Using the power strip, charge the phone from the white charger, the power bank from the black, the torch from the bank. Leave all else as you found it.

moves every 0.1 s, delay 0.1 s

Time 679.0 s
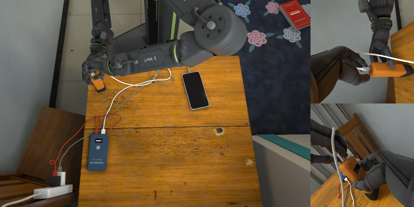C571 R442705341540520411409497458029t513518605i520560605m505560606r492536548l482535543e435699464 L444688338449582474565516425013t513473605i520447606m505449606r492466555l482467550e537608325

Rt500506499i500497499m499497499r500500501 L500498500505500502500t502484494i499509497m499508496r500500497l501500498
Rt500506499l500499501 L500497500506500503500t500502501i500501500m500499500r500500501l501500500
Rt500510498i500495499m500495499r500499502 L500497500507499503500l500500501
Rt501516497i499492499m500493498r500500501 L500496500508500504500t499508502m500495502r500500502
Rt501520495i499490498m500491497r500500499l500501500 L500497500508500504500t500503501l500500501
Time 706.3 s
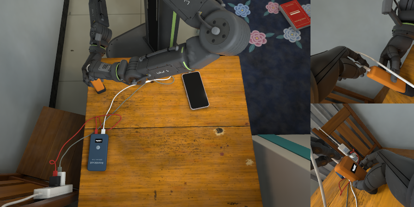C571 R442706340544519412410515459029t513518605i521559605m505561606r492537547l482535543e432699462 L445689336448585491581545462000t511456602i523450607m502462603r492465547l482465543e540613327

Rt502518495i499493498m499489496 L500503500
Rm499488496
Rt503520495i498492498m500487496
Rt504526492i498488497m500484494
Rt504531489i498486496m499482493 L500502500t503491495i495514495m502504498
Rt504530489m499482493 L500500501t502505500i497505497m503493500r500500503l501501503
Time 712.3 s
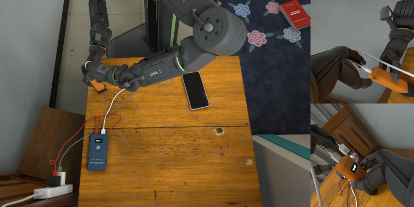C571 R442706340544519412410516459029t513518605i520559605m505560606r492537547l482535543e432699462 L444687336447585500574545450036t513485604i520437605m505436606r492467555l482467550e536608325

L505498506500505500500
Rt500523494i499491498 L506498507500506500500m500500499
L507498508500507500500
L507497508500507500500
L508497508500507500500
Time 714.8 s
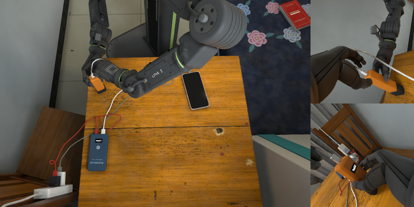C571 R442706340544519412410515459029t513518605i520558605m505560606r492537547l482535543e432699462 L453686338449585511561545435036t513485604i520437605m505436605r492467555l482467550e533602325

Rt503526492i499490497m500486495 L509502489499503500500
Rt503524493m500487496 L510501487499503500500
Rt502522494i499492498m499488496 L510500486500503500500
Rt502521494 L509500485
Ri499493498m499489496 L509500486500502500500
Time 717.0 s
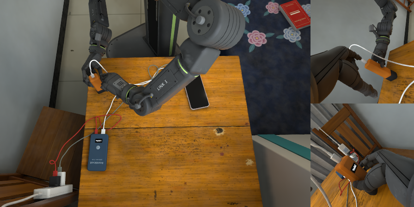C571 R442706340544519412410515459029t513518605i520559605m504561606r492537547l482535543e432699462 L460687327449585515557546431058t512509604i514413605m505463566r492467555l482467550e532601324

Lm500500498
Rt502523493i499490498 L500499501t500492501i499504500
L499498501502497498500t500487501i499509500
Rt502524492m500486495 L497498502504494496500t500485501i500511500
L496498502506490494500t500488500i500508499
L494497502508488492500t500488500i500509500
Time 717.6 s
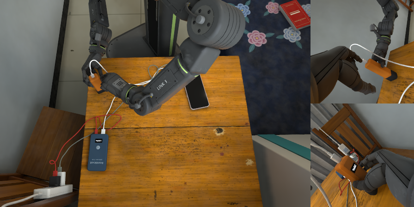C571 R442706340544519412410515459029t513518605i521559605m505561606r492537547l482535543e432699462 L460687327451586515559546434042t513498605i512424606m505463563r492467555l482467550e532601325

L493497502510485490500t500487500i500512500
L493497502512484489500t500488500i500512500
L492497502512483489500t500491500i500511500
L492496502512483489500t500499499i500504499
L492496503512482489500t501492498i502512498m500500498r500499498l500500499
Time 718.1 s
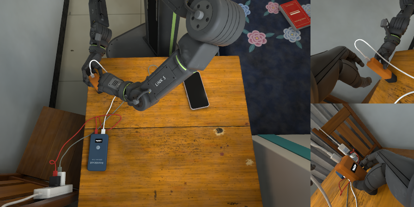C571 R442706340544519412410516459029t513518604i521559605m505561606r492537547l482535543e432699462 L457686327459590518577544454017t513481605i513439606m505463562r492467555l482467550e531598325

L493497502512482489500t500501500i500501500m501500500r499500500l501500500
L492497502512482489500t500494499i500507499m500500499r499500500
L492497502512483489500t500501501i499497501m500500501r500500501l500500501
L492497502512483489500t500496499i500504499l499500500
L493497502512483488500t500502501i500497501l500500501
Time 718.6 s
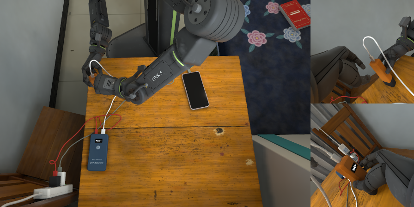C571 R442706340544519412410515459029t513518604i521559605m505561606r492537547l482535543e432699462 L454685328468592524590538479009t513476604i513447605m505463562r491466555l482467550e530595326

L492497502512482488500l501500500
L492497501512482488500l501500500
L492497502512482489500
L493497502512483489500
L493497502512483489500
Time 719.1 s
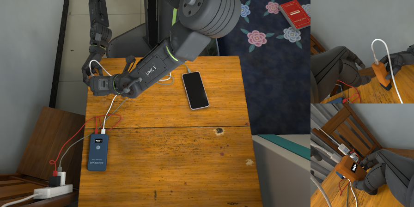C571 R442706340544519412410516459029t513518604i521559605m505561606r492537547l482535543e432699462 L451684328477591534597521510012t513478605i513444606m505463562r492466555l482467550e526591326

L493497502512483489500
L492497501512482489500
L492498502511483489500
L491500507509488492500
L489501512505493495500
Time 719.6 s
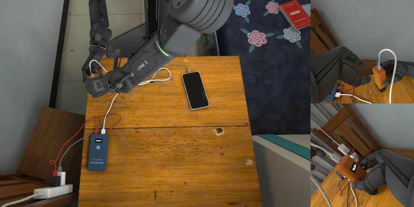C571 R442706340544519412410516459029t513518604i521559605m505561606r492537547l482535543e432699462 L449684329481588543594504533012t513478605i513444606m505463562r492466555l482467550e521587326

L490502513
L492501511
hold
L497500504
L499499502500500500500
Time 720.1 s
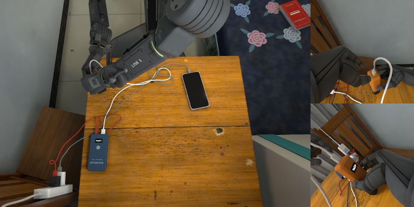C571 R442706340544519412410516459029t513518604i521559605m505561606r492537547l482535543e432699462 L445684333482587547591496541012t513478605i513444606m505463562r492466555l482467550e521589325

hold
hold
L500500502
L500500503
L499500504
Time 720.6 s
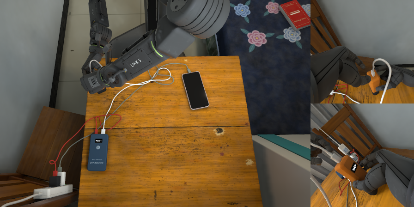C571 R442706340544519412410516459029t513518604i521559605m505561606r492537547l482535543e432699462 L444684333483587547591496541012t513478605i513444606m505463562r492466555l482467550e521589325

L498500506
L497500508
L496500509
L496499510
L497499508
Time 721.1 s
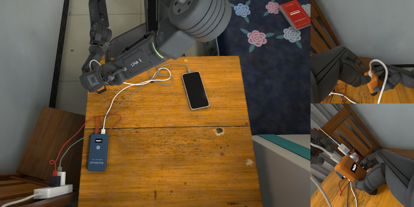C571 R442706340544519412410516459029t513518604i521559605m505561606r492537547l482535543e432699462 L444685335482587547591496541012t513478605i513444606m505463562r492466555l482467550e522591324

L498499507
hold
Rt502523493i498489497
hold
hold
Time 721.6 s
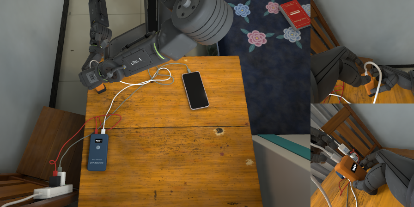C571 R442706340544519412410515459029t513518604i520559605m505561606r492537547l482535543e432699462 L443684337483587547591496541012t513478605i513444606m505463562r492466555l482467550e523593324

L500500502t500496500i500504500
Lt500494500i500506500
L500500502t500494500i500506500
Lt500495500i501506500
Lt500495500i501506500
Lt500495500i501506500
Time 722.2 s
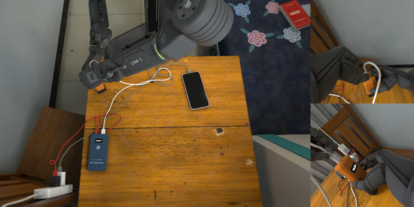C571 R442706340544519412410515459029t513518604i520559605m505561606r492537547l482535543e432699462 L443685337482587547591496541003t513472605i513450606m505463562r492466555l482467550e524594324

Lt499495500i500506499
Lt500498499i500504499
Lt501489496i502512496m500500499r500500499l500500499
Lt502481493i504519492m500500497r500500497l500500498
L500500501t502477490i504523488
L501501501m500500497l501500498
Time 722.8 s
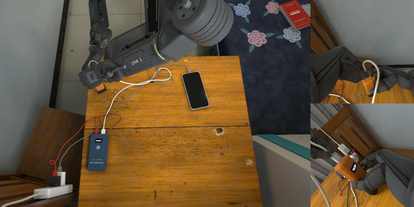C571 R442706340544519412410515459029t513518604i520559605m505560606r492537547l482535543e432699462 L443685338482587547591496541000t513468605i514456606m505463561r492466554l482467549e524594324

L501502501i504523489m500500497r500500498l501500498
L501502501t502481492i504520491r500500498
L500502501t501484494i503518492m500500497r500500498l500500498
Lt501481492i503519491r500500498l500500498
Lt502479491i504521490m500500498r500500498
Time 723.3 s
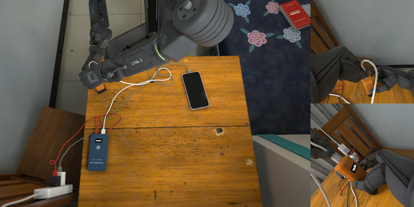C571 R442706340544519412410515459029t513518604i520559605m505560606r492537547l482535543e432699462 L443685338482587547591496541000t513467604i514456606m505463557r492466551l483467547e524594323

Lt502478491i504522489m500500498r500500498l500500498
Rt502525493 Lm500500498
Lm500499498r499499499l500499499
L501500501t502481492i504520491m500499500
L501499500t501489496i502511495m500500504r500500502l500500501
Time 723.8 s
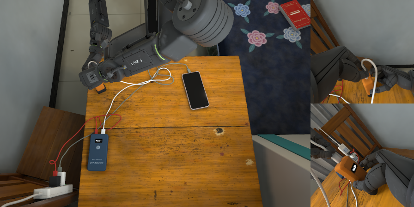C571 R442706340544519412410515459029t512518605i520558605m505560606r492537547l482535543e432699462 L443685338482587547591496541000t513467605i514456606m505463553r492466548l482467544e524594323

Rt503523493i499490497 L501498500t500498499i500500499m500500505r500500505l500501503
Lt500502500i499496500m500501507l500501503
Rt502522494i499491498m500488496 Lt499502500i498496500m500501506r500500503
Rt502524493i499490497m500487495 Lr500500502l500500501
Rt502525492 Lr500500502l500500501
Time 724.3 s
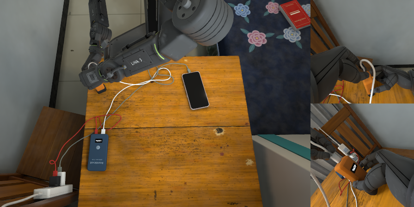C571 R442706340544519412410516459029t513518605i520558605m505560606r492537547l482535543e432699462 L443685337483587547591496541000t513469605i513452606m505464562r492466553l482467547e524594324

Ll500500501
Lr500500502l501500501
Rt503526492i498489497m499486495 Li500501500r500500501l501500501
Rt503527492 Ll501500501
L500501501l500500501
Rt503526492 Ll500500501
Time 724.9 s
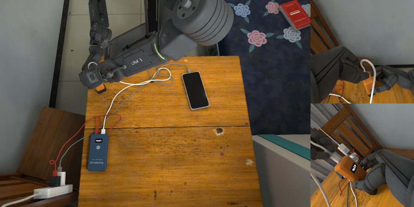C571 R442706340544519412410516459029t513518605i521558605m505560605r492537547l482535543e432699462 L443685337483587547591496541000t512470605i513452606m505464563r492466555l482467549e524594324

Rt503525492 L500502501l500500501
L500502501
Rt502524493i498490498m499487496 L500502501
hold
Lt500499500
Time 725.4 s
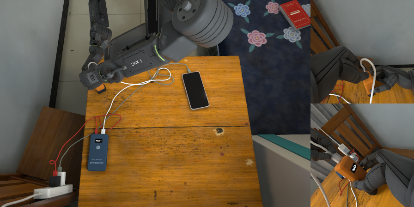C571 R442706340544519412410516459029t513518605i520558605m505560606r492537547l482535543e432699462 L443685337482587547591496541000t513470605i513452606m505464563r492466555l482467550e524595323

Rt503523494
Rt503521495i499491498m500488496
Rt502520495
Ri499492498m500489496 Li500499499
Rt502517496i499493498m500490497
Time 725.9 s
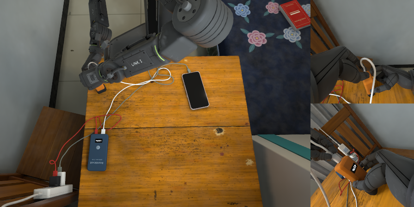C571 R442706340544519412410515459029t513518605i520559605m505560606r492537547l482535543e432699462 L443686337482587547591496541000t513469605i513452606m505464563r492466555l482467550e524595323

Rt502519495 L501501501
Rt502521494i499491498m499488496
Rt502524493i499490497m499487495 L501502502
Rt503526492i499489497m499486495 Lt500493498i501504499m500500499
Rt503527492i499488497m500485495 L500502501t500492497i501506498m500500498r500500498l500499499
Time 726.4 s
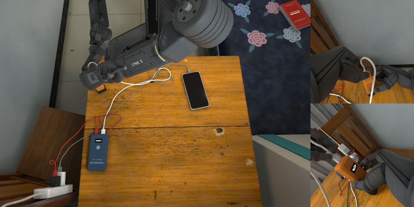C571 R442706340544519412410515459029t513518605i520559605m505560606r492537547l482535543e432699462 L443686337482587547591496541000t513469605i513451605m505464563r492466555l482467550e524595323

Rt503528491 L500502501l500499498
Rt503527491 L500503501t500493498m500500498r500500498
Rt503525492i498489497m499486495 Lt500492497i501506498m500500498r500500498l500500498
Rt503523493i498490497m499487495 Lt500491497i501507498m500500497r500500498
Rt502522494i498491498m499487496 L501503501t499490496i501508497r500500498l500500498
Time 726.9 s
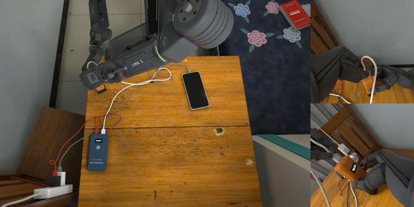C571 R442706340544519412410516459029t513518605i521559605m505560606r492537547l482535543e432699462 L443686338482587547591496541000t515467604i514453604m505464560r492466553l482467547e524596323

Lt499489496i501508497m500500498r500499498
Rt503522494m500488496 Lt499488496i501509497m500500498
Rt503521494 L500503501t500487495i502510496r500499498l501499499
Rt503520495i499492498 Lt500486494i502512495m500499498
Lt500485494i502513494r500499498l500499499
Rm499488496 Lt499486495i501512495m500500498l500500498
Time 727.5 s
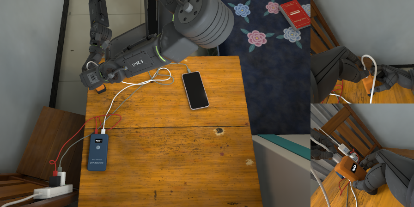C571 R442706340544519412410515459029t513518605i520559605m506560606r492537547l482535543e432699462 L443686337482587547591497541000t515465603i515454604m506463556r492465550l482466545e524596323

Lt499487495i501511495m500500498r500499498l500500498
Rt503521494 Lt499488496i501510496
L501504500t499491497i501508497l500499499
Lt499493498i501506498m500499499
Rt503524493i499490497m499487495 Lt499496499i501504499
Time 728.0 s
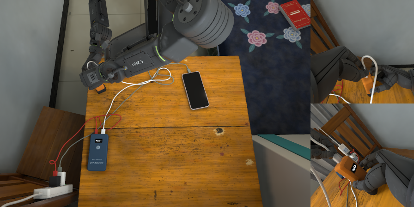C571 R442706340544519412410515459029t513518605i520559605m505560606r492537547l482535543e432699462 L443686338482586547591497541000t515464604i514454604m506463554r492464547l482466543e524596323

Rm499486495 L501505500t498497499i500502499m500500501r500500501l500501501
Lt498498500i500501500m500501502r500501502l500501502
Rt504526492i498489497 L501505500t498499500m500501503r500501503l501501503
L501506500t498500500i499500500m500501503
L501506500m500501503r500501502l501501502
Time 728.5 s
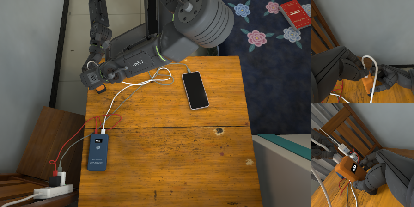C571 R442706340544519412410515459029t512518605i520558605m505560606r492537547l482535543e432699462 L443686338482586547591497541000t515464604i514454605m506463555r492465549l482466545e524596323

Lt497500500i499499500m500500503r500501502l500501502
L501506500r500501502
Lt497500500m500500502l500500502
Lr500500502
Rt504525492 Lt497501500
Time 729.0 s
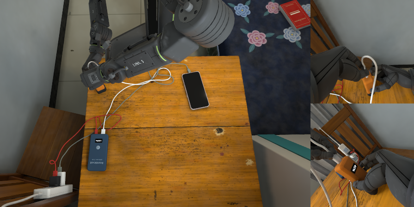C571 R442706340544519412410515459029t512518605i520558605m505560606r492537547l482535543e432699462 L443686337482586547591497541000t516465604i514454604m506463559r492466552l482467547e524596323

Lt497500500
Lt497498499i500501500
Lt498494498i501504499m500500499r499500498l500500499
Li501505499m500500497l500500498
Lt498493498r500500498
L501506501t497494498i500504499m500500497r500500498l501500498
Rt505524493i499490498 L502506501t497495499i500502500r500500498
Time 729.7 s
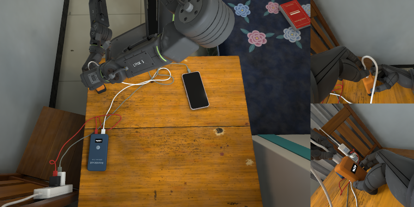C571 R442706340544519412410515459029t512518605i520558605m505560606r492537547l482535543e432699462 L443686337482586547591497541000t516465604i515455604m506463557r491466552l482467547e525596323

Lt497497499i500501500r500499498l500499499
Li499500500m500500501r500499500
Rt505523494i499491498m500488496 Lt496497499i499500500l500500501
Rt505521495i499492498 L502506501t497497499i499499500m500500502r500500502
Rt505519495i499493498m500489496 Lt497498499m500500502l500501502
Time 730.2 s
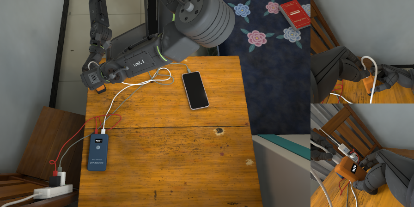C571 R442706340544519412410515459029t512518605i520558605m505560606r492537547l482535543e432699462 L444686337482586547591497541000t516467604i514455605m506463557r492465550l482466546e525596323

Rt505518496m500490497 Lm500500502r500501502
Ri499494499 Lt497498500m500500502
Rt504521494i499493498m499489496 Lt497496499
Rt505522494 Lt497494498i500502499m499500500
Lt497495499i500501500m500500499r500499499l501500499
Rt505525493i498491498m500487496 Lt497496499
Rt505528491i498490497m500486495 Lt497495499i500502500
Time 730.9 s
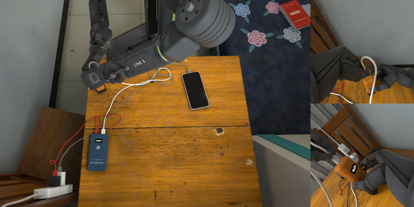C571 R442706340544519412410515459029t512517605i520558605m505560606r492537547l482535543e432699462 L444686337482586547591497541000t516467605i514454604m505464559r492466552l482467547e525596323

Ri498489497 L500504501t497496499i500501500
Rt506527491 L499502501t497497499i499500500
Ri499490497 L499501501l500500501
L499499501t497498499i499499500m500500501r500500501
Rt505525492
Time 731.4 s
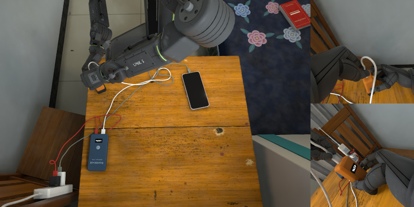C571 R442706340544519412410515459029t513518605i520558605m505560606r492537547l482535543e432699462 L443686337482586547591497541000t515466605i514454605m506464559r492465552l482467547e525595323

Ll500500501
Rt504524493i499490498m499487496 L500500502r500501501
Lm500500501
Rt504523494i499491498 Lt498499500
Rt504522494m500488496
Rt503520495i499492498m500489496 L501500501t499500500i500500501l500500501
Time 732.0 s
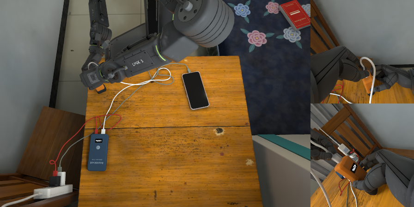C571 R442706340544519412410515459029t513518605i520559605m504560606r492537547l482535543e432699462 L443686337482587547591496541000t514466604i513452605m506464560r492466554l482467548e524595323

Rt503518495i499493498 L501499501t499506500i500495501m500500501r500500501
L501498501t498513500i499490500m500500502r500500502l500500501
Rt503521494i499492498 L500498501t499514500i499488500l500500501
Rt504527492i498489497m500486495 L500497501
Rt504533488i498485496m500483494 L500497501
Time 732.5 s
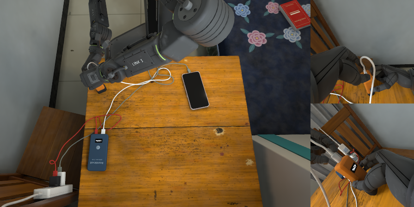C571 R442706340544519412410515459029t514518605i521559605m505560606r492537547l482535543e432699462 L443685337482587547591496541011t513477605i513443605m506464562r492466555l482467549e524594324

Rm499482493 L501497499
Rt504532488m499483493 L503497495
Rt503529490i498487496m499484494 L505497491
Rt503525492i498489497m500486495 L507497488
Rt502521494i498491498m500488496 L509496484
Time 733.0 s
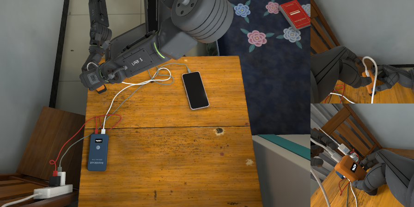C571 R442706340544519412410515459028t514518605i521559605m505560606r492537547l482535543e432699462 L444684336483587547591496541018t513481605i512439606m506464562r492466555l482467550e523591324

Rt502517496i499493499m500490497 L513495478
Rt501515497i499494499m499491498 L517495473
Rt501513497i499494499m499492498 L520494469
Rt501512498i499495499m499493498 L517495474
Rt502516496i499494498m500491497 L511496483
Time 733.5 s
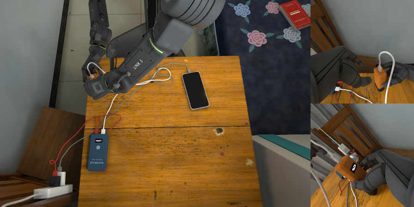C571 R442706340544519412410516459030t514517605i520559605m505560606r492537547l482535543e432699462 L449683326482587547591496541018t513481605i512439606m506464562r492466555l482467550e517583327

Rt502521494i499491498m500489496
Rt502524493i499490497m500488495
Rt503529490i499488496m499485494
Rt503530489i498487496m499484494
Rt503532488i498486496m499483494 L501499501
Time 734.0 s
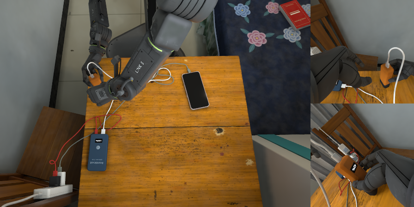C571 R442706340544519412410516459029t514518605i520559605m505560605r492537547l482535543e432699462 L452682322483587547591496541018t513481605i512439606m506464562r492466555l482467550e515581328

L504497497498499503500
Rt503531489 L508495491496499506500
Rt502527491i499488497m500485495 L513492484494498510500
R501499501t501522494i499490498m500488496 L517489479492498513500
R500493502501499501500t501519495i499492498m500489496e490498498 L519487475491497516500
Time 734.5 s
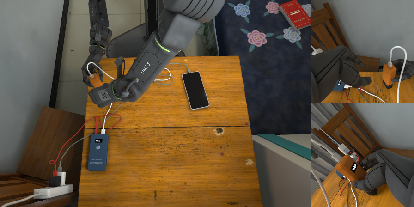C571 R442706340544519412410515459028t513518605i520559605m505560606r492537547l482535543e432699462 L454681319477587544591502542018t513481605i512439606m506464562r492466555l482467550e520582329

R500487502501498503500t501515496i499493498m500491497e484497497 L521486472489497518500
R501485503502495507500t501513497i499495499m500492498 L522486471488497519500
R502488504504492511500t501515497i499494499 L523486470488497519500
R503492504506489514500t502522494i499491498m499488496 L523485470488497519500
R504494504507488517500t503532488i499485496m499483493r500499500 L523485470488496519500
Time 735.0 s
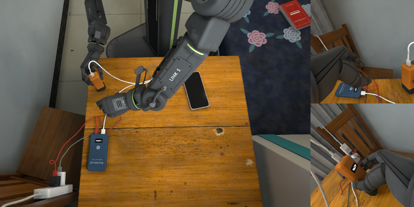C571 R442703341546524415411511455030t513518605i520559605m505560606r492537547l482535543e426697461 L461675307455584530585530543018t513481605i512439606m506464562r492466555l482467550e534588332

R505495505507487518500 L523486470489496519500
R505495505507486518500t503531489 L524486470489496519500
R505496505508486518500t502530489i498486496m500484494e462478486 L524486470488497519500
R505497505508486518500t502528491i498487497m500485495r500501500e464476484 L523486470488497519500
R506498505508486519500t501523493i498490497m500488496e467475483 L521488472489497517500
